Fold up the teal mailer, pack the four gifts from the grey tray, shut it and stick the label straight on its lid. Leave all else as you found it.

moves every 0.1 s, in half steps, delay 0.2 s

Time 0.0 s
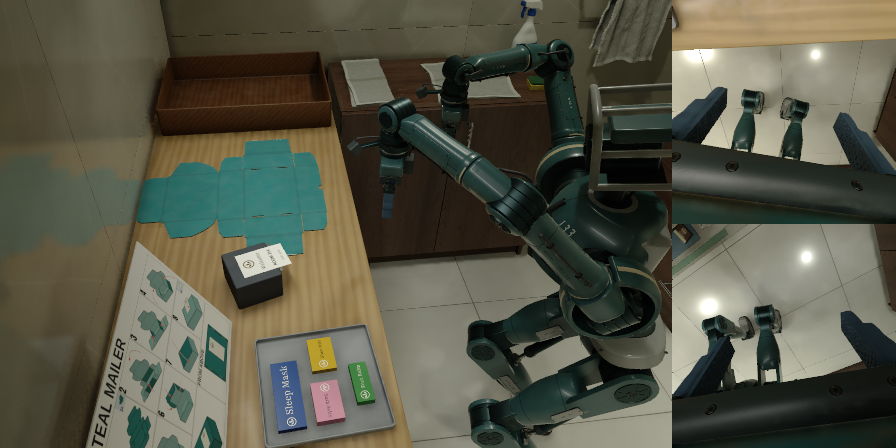C541 R575712572500600500516500599110e645661600 L530700496500600500515500599110e580660442

hold
R500498500 L500498500
R500490500e500490500 L500490500e500490500
R500478500e500478500 L500478500e500478500
R500468500e500466500 L500468500e500466500
R500460500e500460500 L500460500e500460500
R500452500e500456500 L500452500e501456502
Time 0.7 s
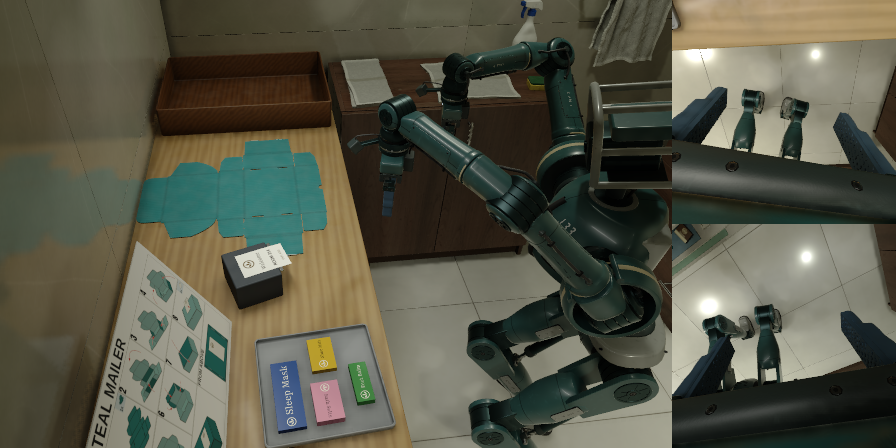C541 R575709572500600500516500599110e645657600 L530697496500600500515500599110e581656442

R500446500e499454498 L500446500e501456504
R500450500e501454498 L500448500e501458504
R500454500e499456498 L500454500e501458502
R500458500e500458500 L500458500e500458500
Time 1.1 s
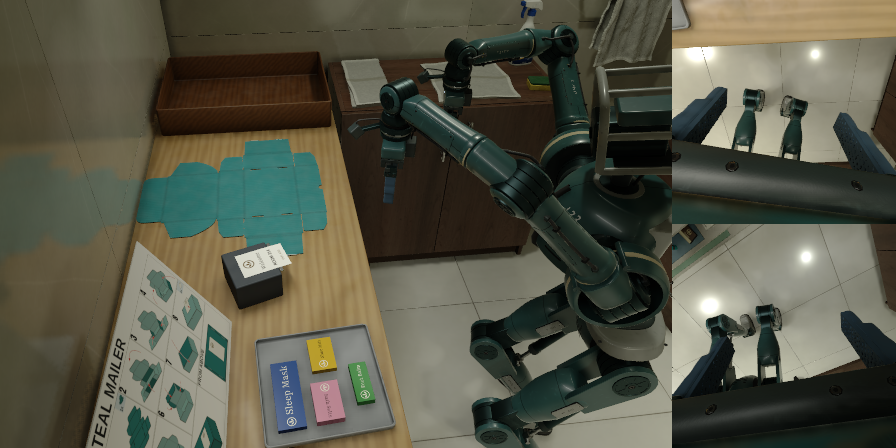C541 R575698572500600500516500599110e646648600 L530687496500600500515500599110e581646443

R500460500e500458500 L500462500e499458498
R500460500e500458500 L500460500e500458500
R500460500e500458500 L500460500e500458500
R500458500e500458500 L500456500e500458500
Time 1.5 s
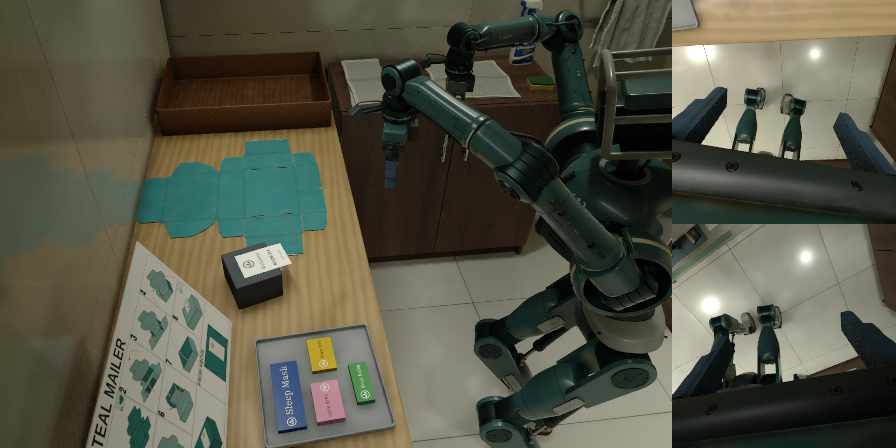C541 R575690573500600500516500599110e646639600 L530678496500600500515500599110e581638443

R500460500e500460500 L500460500e499458498
R500460500e499460502 L500462500e499458498
R500458500e500458500 L500460500e500458500
R500458500e500458500 L500456500e500458500
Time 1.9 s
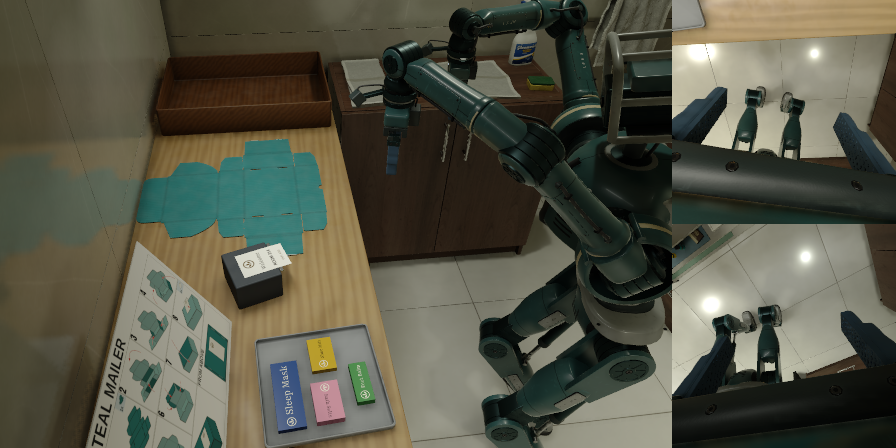C541 R575681573500600500516500599110e646630600 L530669496500600500515500599110e581629443

R500456500e500456500 L500456500e500458500
R500458500e500456500 L500458500e500456500
R500458500e500456500 L500458500e500458500
R500460500e500458500 L500458500e500458500
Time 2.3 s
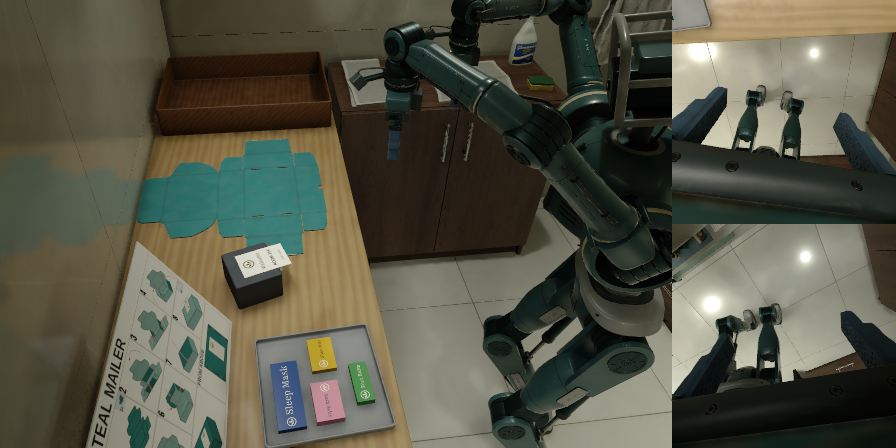C541 R575673572500600500516500599110e646624600 L530661496500600500515500599110e581622443

R500458500e500458500 L500458500e500458500
R500458500e500458500 L500460500e500458500
R500458500e500458500 L500458500e500458500
R500464500e499460502 L500462500e499458498
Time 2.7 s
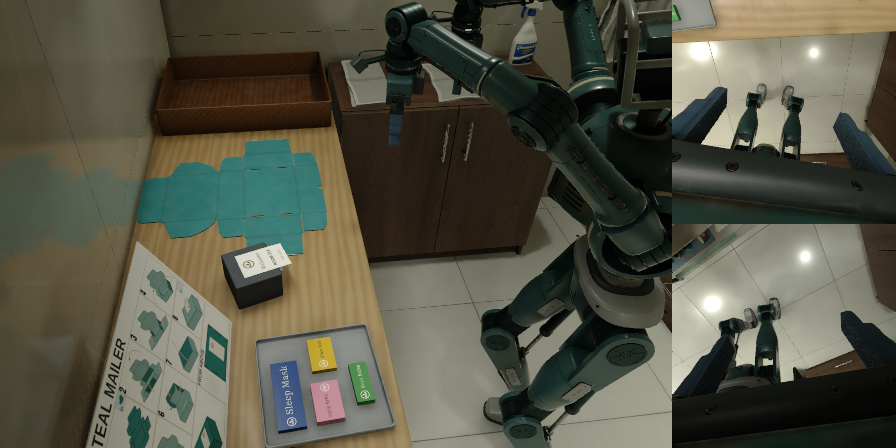C541 R575663573500600500516500599110e646612600 L530651496500600500515500599110e581611443

R500472500e499462504 L500470500e498458494
R500482500e499474502 L500482500e499472496
R500492500
hold
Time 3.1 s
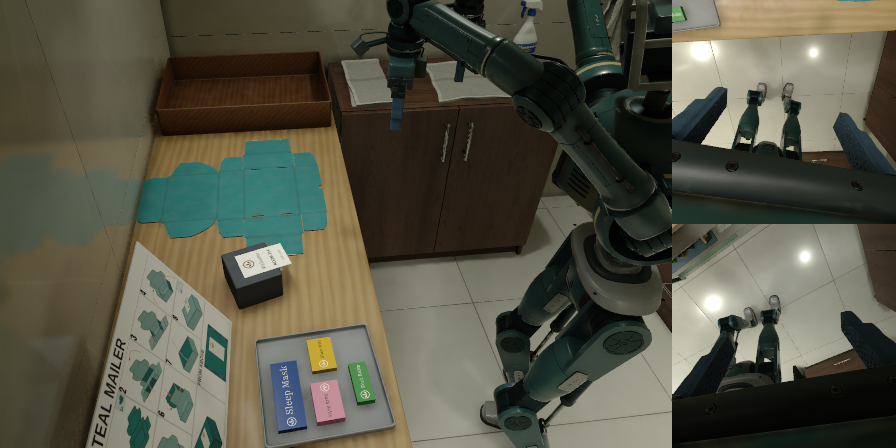C541 R575656572500600500516500599110e645606600 L530645496500600500515500599110e581604442

hold
hold
hold
hold
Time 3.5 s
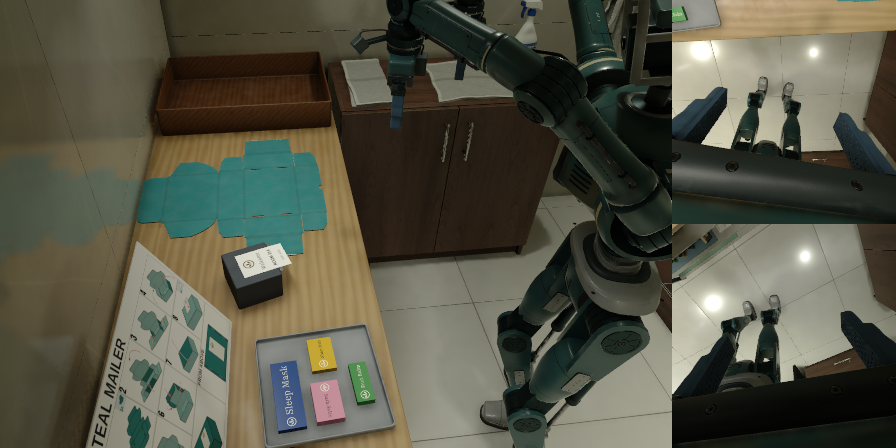C541 R575656572500600500516500599110e645605600 L530644496500600500515500599110e580603442

B502498501
B504495502
B508491504
B511487506
B514483508
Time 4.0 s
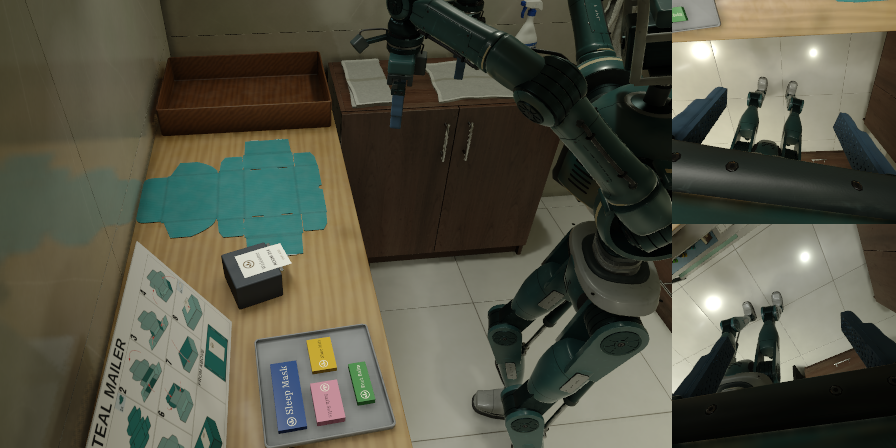C541 R575655573500600500516500599110e645605601 L530644496500600500515500599110e580603443

B517480509
B520477510
B523474512
B525471514
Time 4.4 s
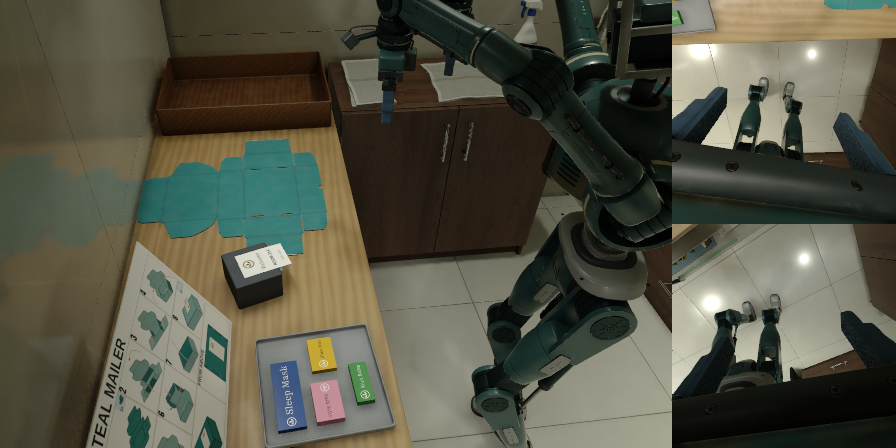C541 R568655579500600500513500599110e638605608 L525644501500600500513500599110e576603448

B527469515
B529467515
B531465516
B533463517
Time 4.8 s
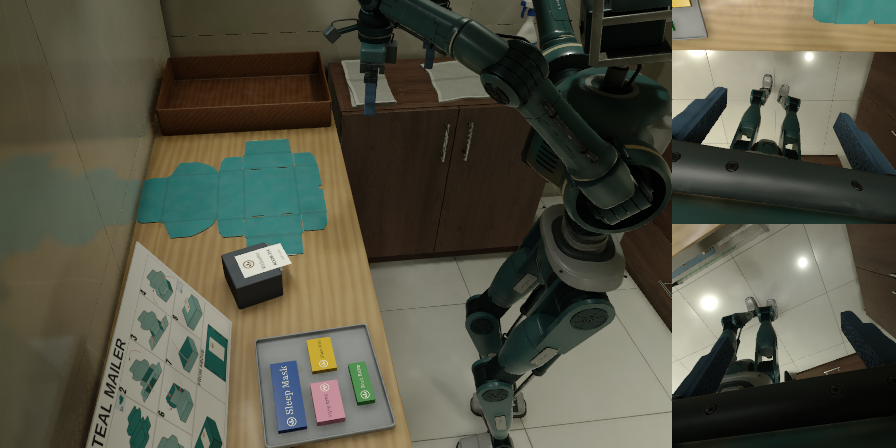C541 R555655590500600500509500600110e620605624 L515644510500600500509500600110e567603462

B534461518
B534461518
B535460518
B535460518
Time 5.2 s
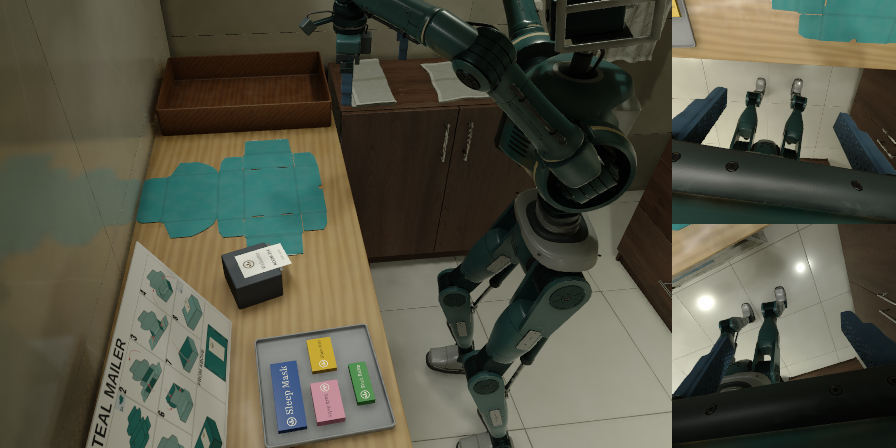C541 R538655602500600500504500600110e602605640 L502644521500600500504500600110e557603475

B535460518
B534461518
B534462518
B533463517
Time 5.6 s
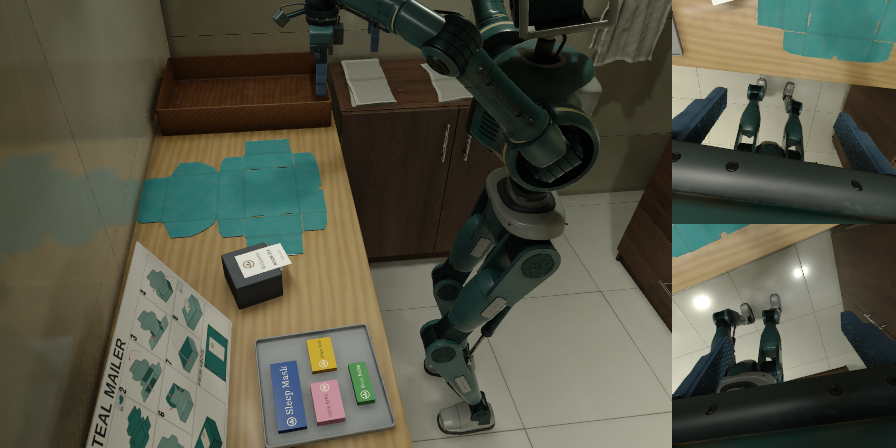C541 R520656614500600500499500600110e581605655 L488644531500600500498500600110e545603488

B531465516
B529467515
B527469515
B525471514
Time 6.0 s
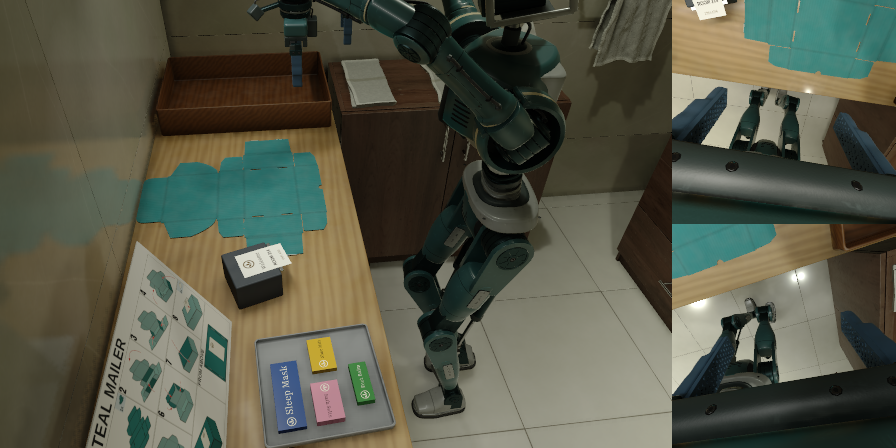C541 R504656623500600500494500600110e567605665 L476644539500600500494500600110e537603497

B522474512
B520477510
B517480509
B514484508
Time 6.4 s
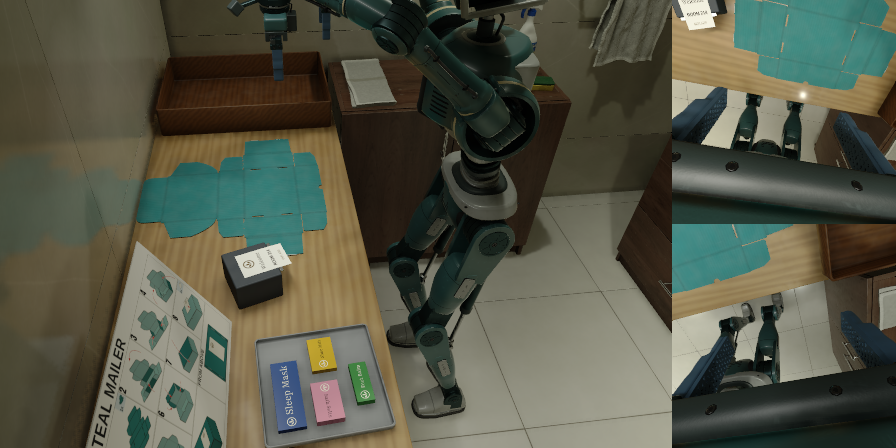C541 R489656632500600500490500600110e548605677 L465644546500600500490500599110e526603508

B511488506
B508491504
B504495502
hold
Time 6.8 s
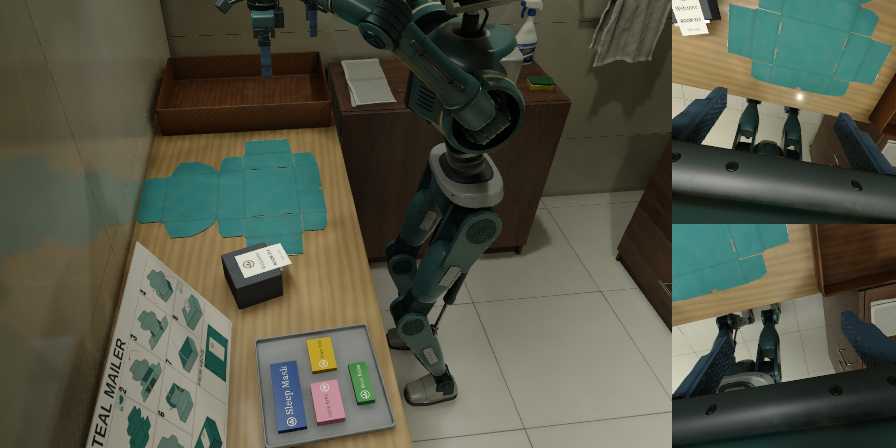C541 R481656635500600500488500599110e540605682 L459644549500600500487500599110e522603511

hold
hold
hold
hold
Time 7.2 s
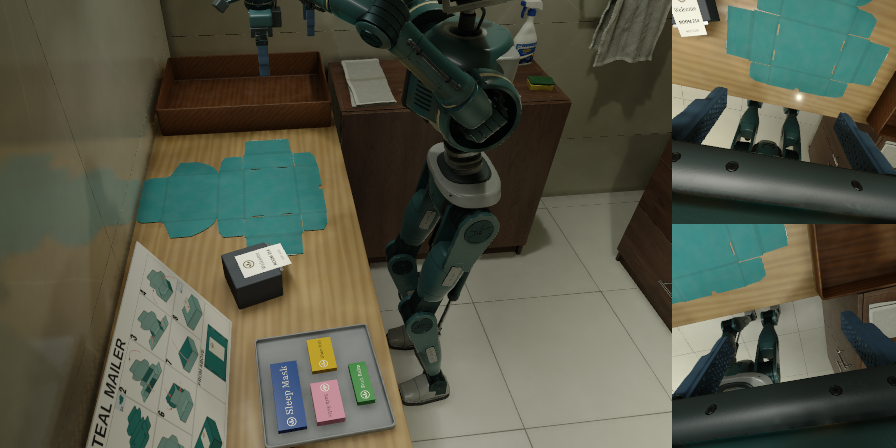C541 R481655635500600500488500599110e540605682 L459644549500600500487500599110e522603512

E504506
E520526
E543557
E564586
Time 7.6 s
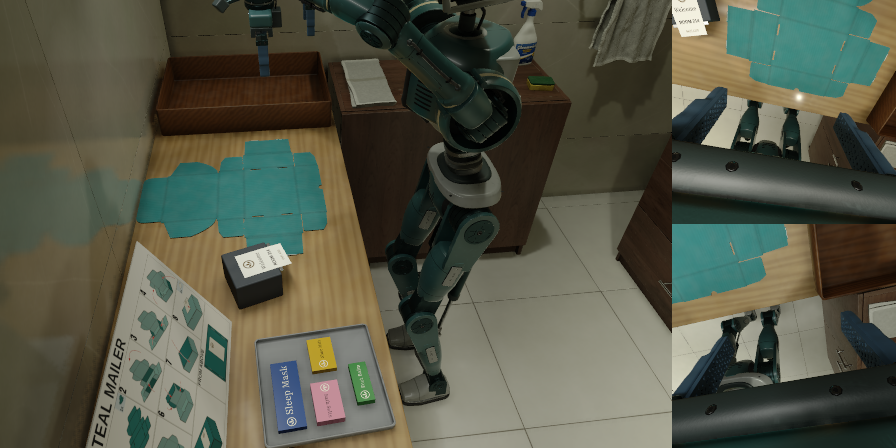C541 R480655636500600500488500599110e540605682 L458644550500600500487500599110e522603512

E574599
E567590
E546561
hold
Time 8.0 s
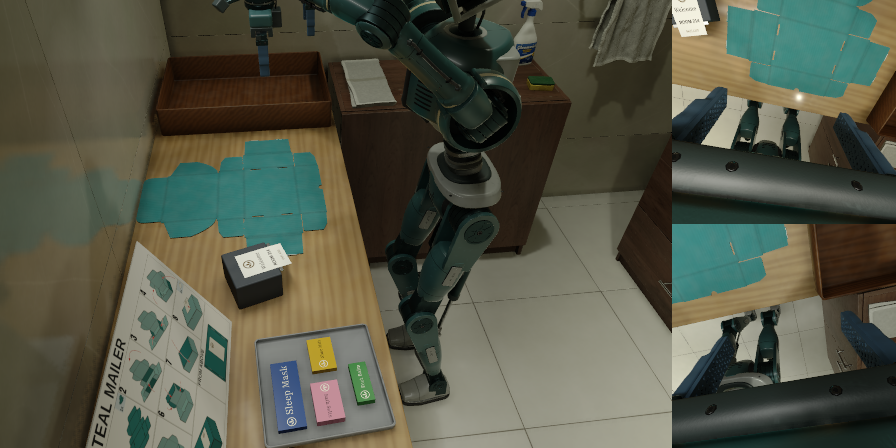C541 R480655636500600500488500599110e540605682 L458644550500600500487500599110e522603512

hold
hold
hold
hold
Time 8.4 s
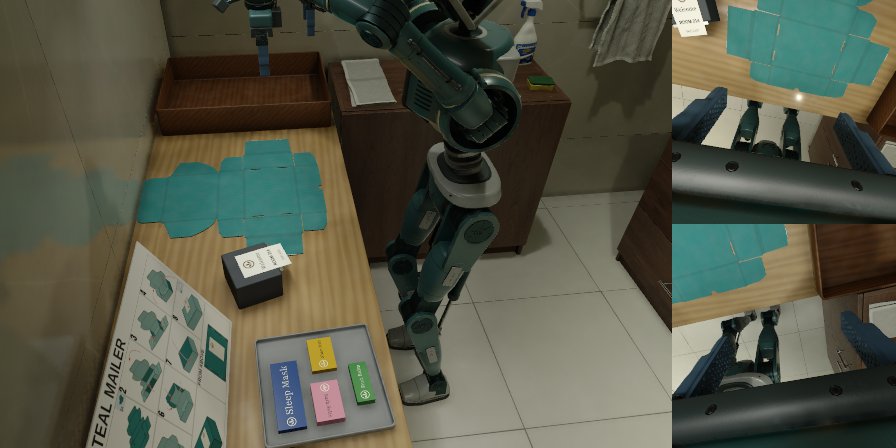C541 R480655636500600500488500599110e540605682 L458644550500600500487500599110e522603512

hold
R498514499500500500460 L504514495500500500460
R497532497500500500460 L510532491500500500460
R494558493500500500460 L518558481500500500460
R492580493500500500460 L525580475500500500460
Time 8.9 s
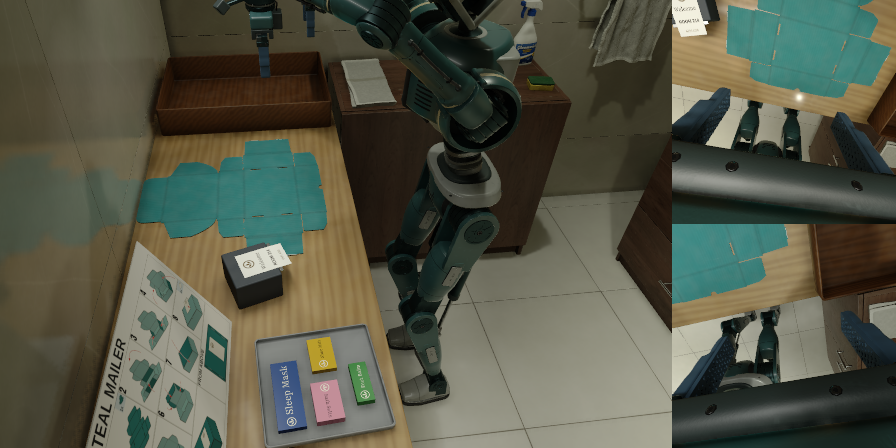C541 R480658635500600500488500599101e539606682 L459647549500600500487500599095e522603509

R489604489500500500460 L532604467500500500460e513500439
R487620489500500500460 L537618465500500500460e509508439
R487628489500500500460 L541624462500498500460e499526431
R487628489500498500460 L541626462500498500460
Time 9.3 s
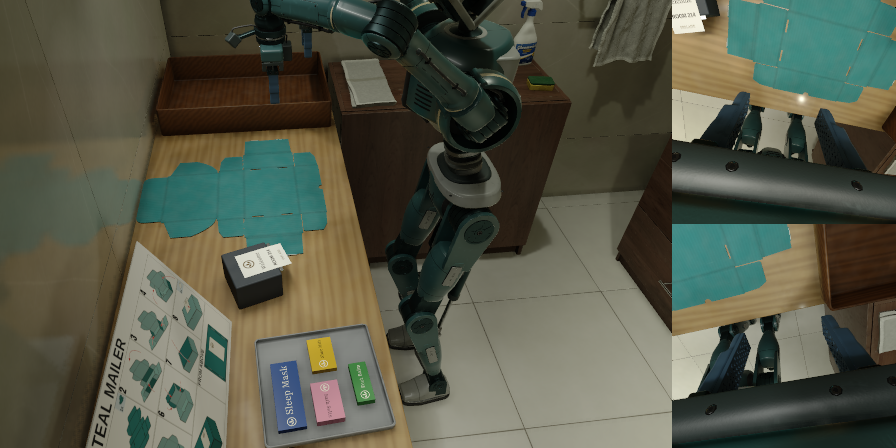C541 R478679633500600500488500599065e533610683 L466667543500600500487500599059e524603497

R486626486500498500460 L538624463500500500460e489546440
R488626487499500502460 L538622463500500500460e485554445
R487626489499500502462 L540624464e484566442
R487624489 L540622464e484576442
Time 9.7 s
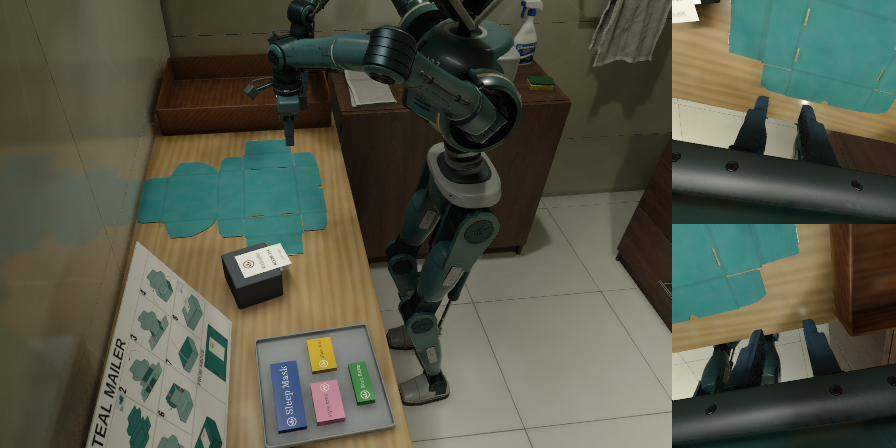C541 R476706631500600500487500599029e521615679 L474693535500600500486500599023e522612483

R487612489 L540624464e486580449
R491594490 L538622463e488586454
R492566493 L535610466e493586457
R495542496 L531592471e500580461
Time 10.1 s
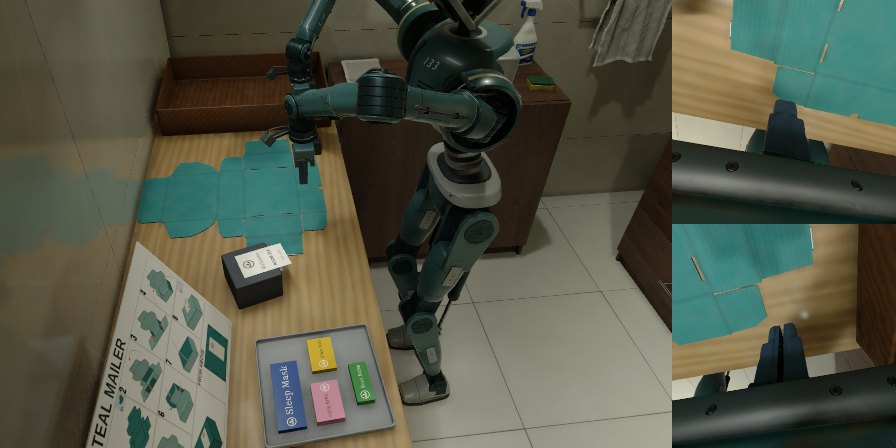C541 R474730629500600500486500599000e508624672 L483719528500600500486500599000e519629472

R496520499 L521568480e503566471
L514544486
L507520494
hold
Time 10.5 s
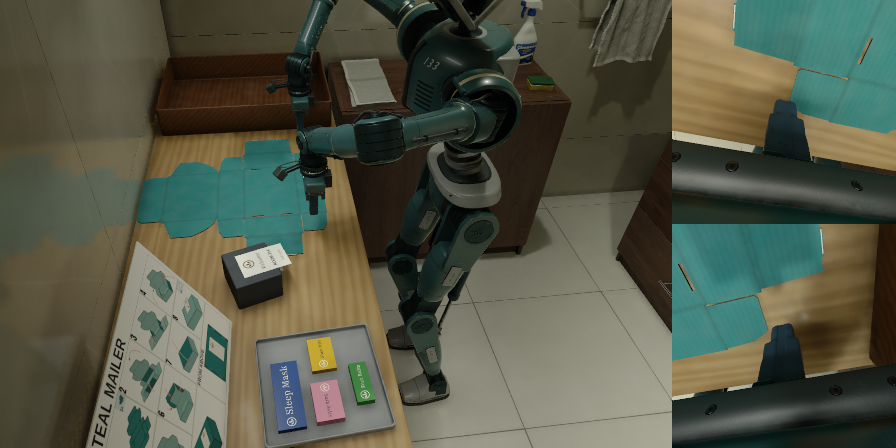C541 R473735628500600500486500599000e505627670 L487735523500600500486500599000e519642466

L500500500
hold
R500502500 L500502500
R500516500 L501516498
R500534500 L502534494
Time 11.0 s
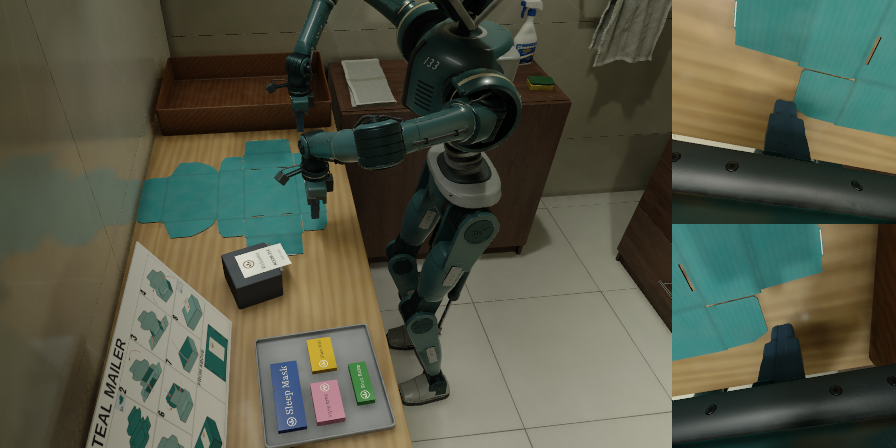C541 R473735628500600500486500599000e505627670 L488735523500600500486500599000e519643466

R502552501 L503550493
R502560501 L503558493e498550495
R501556503 L502554494e500554494
R500544500e479516472 L502544494e498536499
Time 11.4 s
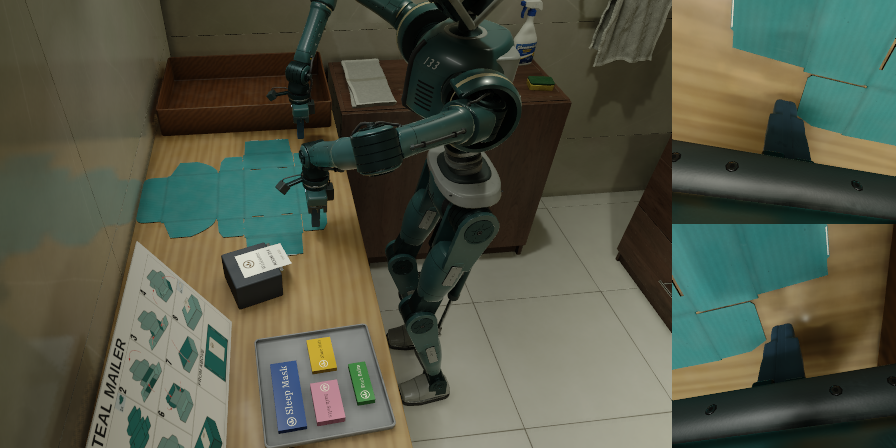C541 R473745628500600500486500599000e501632667 L488745521500600500486500599000e518649466

R502528501e482500469 L501530498
R500514500e487492473 L501518498
R501508503e495498490 L501512498
Re499500497
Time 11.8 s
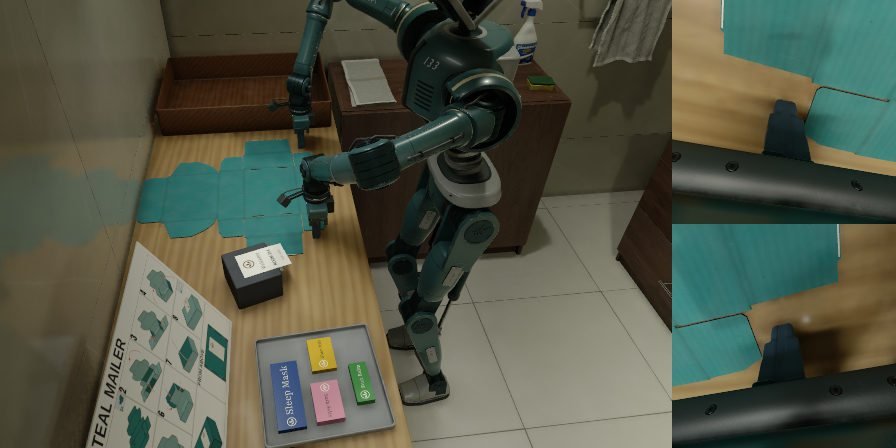C541 R474752628500600500486500599000e498634662 L489751521500600500486500599000e518654466

hold
hold
R499486502e509500516 L500502500
R500466504e522494537 L500498500
R499436508e539486558 L500492500
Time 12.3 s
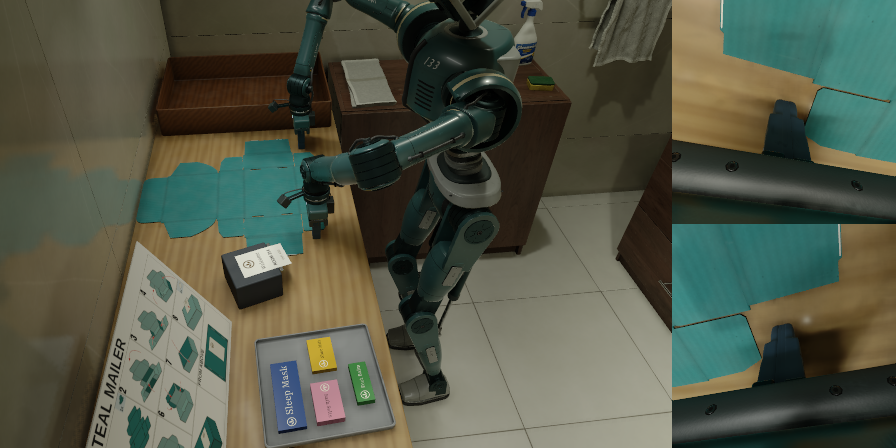C541 R474751629500600500486500599000e498633663 L489751521500600500486500599000e518654466

R501416513e548474558 L502490501
R507402516 L502492501
R511396517
R512392520
